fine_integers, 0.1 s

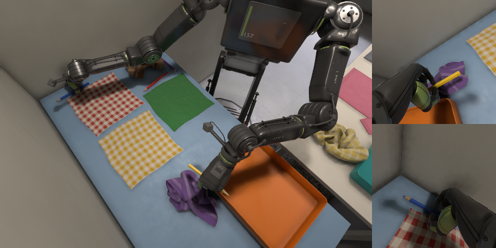R 354 -754 10, 14 -8 -99, -49 -87 0, 10, tips 17 29 107, 18 64 108, 6 43 74, -10 40 66, -21 39 60. L 597 -47 121, -1 0 -100, -93 36 1, 0, tips 18 -35 107, 19 -56 108, 6 -44 64, -10 -42 58, -22 -41 52. Base. Camera 778 -105 830, -46 -9 -88, -30 95 5
35359,-75430,1028,29865,-7810,2499,977,1731,2914,10681,1771,6440,10766,634,4342,7432,-998,4007,6623,-2136,3914,5974,59657,-4728,12081,17802,-25822,-79,47,1796,-3457,10666,1912,-5565,10781,627,-4441,6445,-1033,-4173,5755,-2170,-4107,5249,0,0,0

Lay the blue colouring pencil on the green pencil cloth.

35350,-75491,425,29976,-7829,2080,937,1735,2905,10682,1736,6436,10777,650,4360,7389,-1004,4008,6552,-2108,3917,5985,59644,-4711,12093,17801,-25821,-81,13,1849,-3861,10488,1969,-5168,10549,628,-4443,6436,-1050,-4192,5731,-2106,-4024,5328,9,0,0
